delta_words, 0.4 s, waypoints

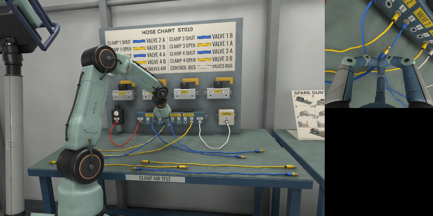R -3 337 1226, 8 84 53, 100 -5 -7, 1, tips 0 -10 133, 6 2 129, -4 9 134. Base. Camera 463, -1 19 98, 100 4 0

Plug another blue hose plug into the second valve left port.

R left 36 down 30 away 91 tipaway 8 ccw 11 tipright 6 close 1t500511492i493498495m512487487 B500500500
